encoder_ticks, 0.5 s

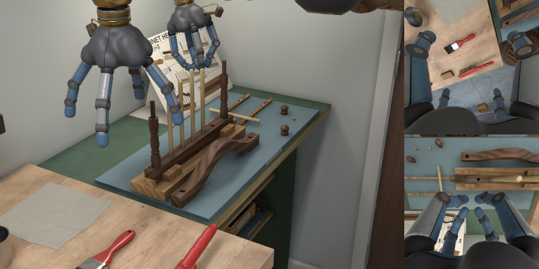R joints -41 93 98 84 81 96 112, 716 -203 257, -23 8 -97, 89 43 -17, 27, tips 0 -23 179, 23 0 179, 0 24 179, -24 0 179. L joints 54 102 -95 88 -78 85 -57, 746 382 350, 0 0 -100, 0 -100 0, 195, tips 0 110 179, 110 0 179, 0 -110 179, -110 0 179. Torso joints 452. Base. Camera 399 1294 777, 18 -88 -44, -98 -20 -1
1583,3102,3158,3008,2975,3135,3323,27,0,-23,179,23,0,179,0,24,179,-24,0,179,2662,3213,966,3050,1165,3018,1401,195,0,110,179,110,0,179,0,-110,179,-110,0,179,452,0,0,2048

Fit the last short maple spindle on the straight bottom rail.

1718,3031,3206,2920,2978,3132,3272,27,0,-23,178,23,0,178,0,24,179,-23,0,179,2662,3213,966,3050,1166,3018,1400,195,0,110,179,110,0,179,0,-110,179,-110,0,179,452,0,0,2048
